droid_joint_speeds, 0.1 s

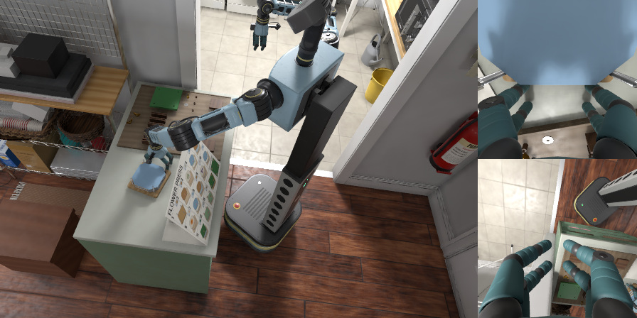R joints 76 64 -69 118 -92 101 97, 420 -250 1147, 0 0 -100, -71 70 0, 16, tips 19 -16 131, 19 16 131, -19 16 131, -19 -16 131. L joints 64 64 -108 75 -91 46 34, 419 448 836, 0 0 -100, 93 36 0, 80, tips 18 48 131, 19 -48 131, -19 -48 131, -19 48 131. Torso joints 850. Base. Camera -327 913 2142, 30 -47 -83, -75 -65 9

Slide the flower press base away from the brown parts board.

[0.00, 0.00, 0.00, 0.00, 0.00, 0.00, 0.00, 0.86, 0.000, 0.000, 0.000, 0.000, 0.000, 0.000, 0.000, 0.000, 0.000, 0.000, 0.000, 0.000, -0.06, 0.09, 0.04, -0.08, 0.11, -0.03, -0.23, 0.28, -0.001, 0.008, 0.010, 0.000, 0.000, 0.000, 0.000, 0.000, 0.000, 0.000, 0.000, 0.000, 0.000, 0.000, 0.000, 0.00]
